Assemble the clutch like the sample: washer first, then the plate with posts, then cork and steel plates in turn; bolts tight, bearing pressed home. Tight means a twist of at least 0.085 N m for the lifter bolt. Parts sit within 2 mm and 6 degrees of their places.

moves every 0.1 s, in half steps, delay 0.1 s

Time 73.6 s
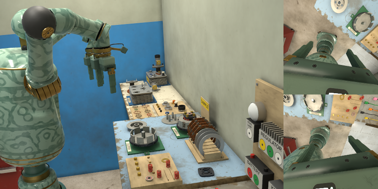C518 R461585537500600500551500414110e427513476 L440595609500600500551500414110e398531667

hold
B501500499
B504499495
R500500500 L500500500 B508499489
B513498484
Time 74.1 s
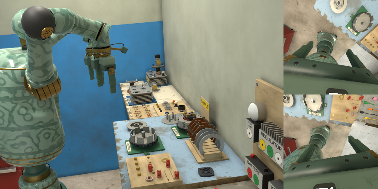C518 R461584537500600500550500414110e427513476 L440594608501600500550500414110e400531667

B517497480
B520496476
B522496472
B525495468
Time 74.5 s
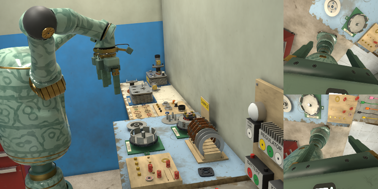C518 R466585533500600500544500410110e428513474 L451595606501600500544500410110e412531667

B527495466
B529495464
B530494463
B530494463
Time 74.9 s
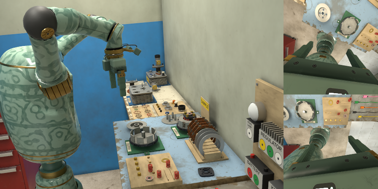C518 R474585526500600500534500406110e429513472 L466595600501600500534500406110e433531666

B529495464
B528495464
B527495466
B525495469
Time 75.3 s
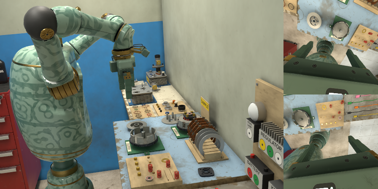C518 R481585518500600500524500403110e430513469 L481595593500600500524500403110e456531661

B522496473
B520496476
B516497480
B512498485
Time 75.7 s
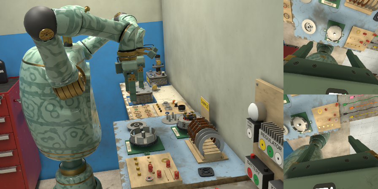C518 R485585512500600500516500401110e431513467 L492595586500600500516500401110e473531656

B508499490
hold
hold
hold
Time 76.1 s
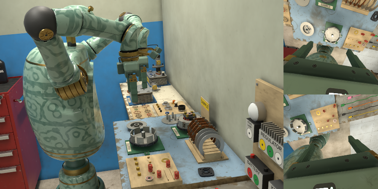C518 R487585510500600500513500401110e431513466 L495595584500600500513500401110e480531654

hold
hold
hold
R499498498
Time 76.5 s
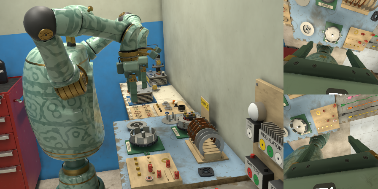C518 R486585510500600500513500401110e431513466 L495595584500600500513500401110e479531654

R501498493504500498500
R504500485507498496500
R506504477512496497500
R508508471513494496500
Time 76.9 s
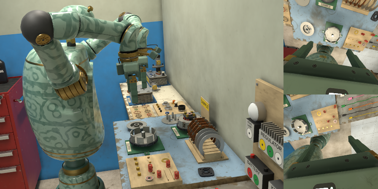C518 R487585507501600504514503401110e430516464 L495595584500600500513500401110e479531654

R510514466517490494500
R513524467520486495500e491584442
R514534475522480494500e503598443
R518544487522474494500e516608446
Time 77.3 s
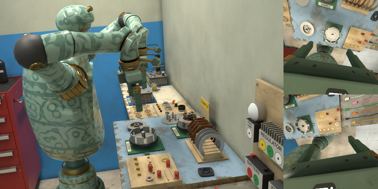C518 R489589500504598518524517404110e427530453 L495595584501600500513500401110e480531654

R522552500520466495500e533614455
R527558518517458494500e553614467
R529560537514450493500e572608483
R531558554509444491500e590596498
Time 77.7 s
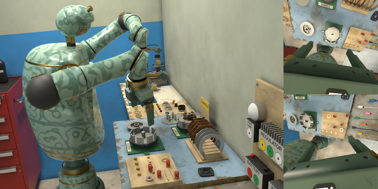C518 R495601502501594534550529419110e433555443 L495595584501600500513500401110e480531654

R533554566503438487500e605584513
R531546572497436486500e607566528
R529536573490436485500e609534540
R529528568485438483500e603508547
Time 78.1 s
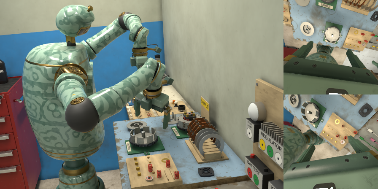C518 R502613516492594533585524452110e455574445 L495595584501600500513500401110e479531654

R525522561480440483500e594494552
R523516551478444482500e585484556
R521510539478452482500e566472548
R520506528480460486500e553474545
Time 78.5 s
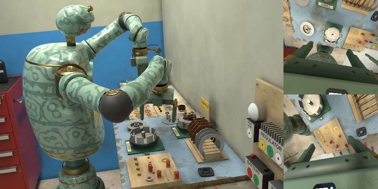C518 R508617529493599514599508492110e477573456 L495595584500600500513500401110e480531654

R516502519482470486500e539474539
R511500513486478489500e527482527
R506498508491488495500e517488516
R504498503496496497500e506492508
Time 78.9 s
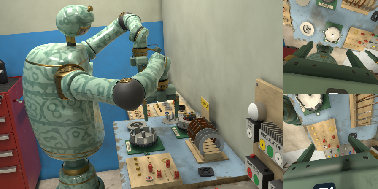C518 R512618532499600501599500513110e486568464 L495595584500600500513500401110e480531654

hold
hold
R497502499
R500502500500502500460 L501500502500500500462
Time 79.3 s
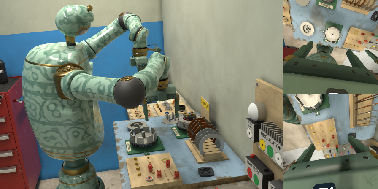C518 R512618532500600500599500514110e487567465 L495595584500600500513500401110e480531654

R498512501501514502460 L505506511500502500500
R498528501501530502460 L512512525500506500500
R501558502500558500474 L524526548500514500500
R502588504500586500500 L535542572500520500500
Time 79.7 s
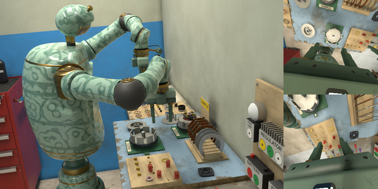C518 R512621532500600500600500502055e487568465 L496596586500600500511500401072e480532656

R500606504501592502500 L543550583500522500500
R499610503501582502500 L545554587500524500500
R498592501500560500500 L545556587500524500500
R500568500502534499500 L545558587502524499500
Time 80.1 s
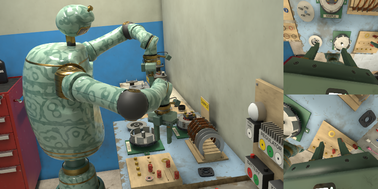C518 R512646533499600500578501438044e488577466 L507608606500600499492499400072e480544671

R500544500502514499500 L545558587502522499500
R498526501 L544562585500522500500e483570551
R498510501 L542564582500522500500
R500502500500500500500 L541566580502522499500
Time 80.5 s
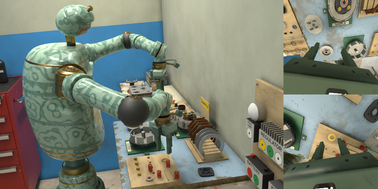C518 R512655533500600500572500430044e488582467 L517622624499600499475499403072e477559683

L540570576501522497500
L538574573499520498500
L534578566499516498500
L529582555502514499500
